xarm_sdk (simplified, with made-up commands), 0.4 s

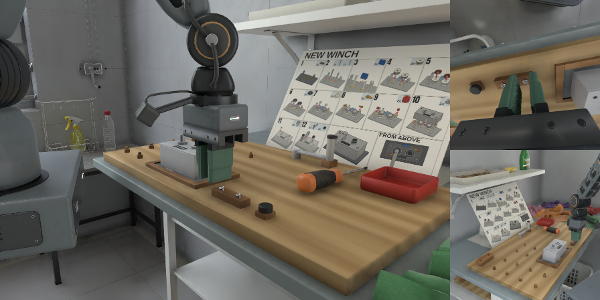R 386 -116 66, 0 0 -100, -30 95 0, 16. Camera 234 -589 219, 33 92 -24, 94 -34 0
arm.set_servo_cartesian([385.6, -116.2, 66.1, 179.8, 0.0, -162.4])
arm.set_gripper_position(144)

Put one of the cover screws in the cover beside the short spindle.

arm.set_servo_cartesian([386.2, -118.4, 59.7, 179.7, 0.0, -160.8])
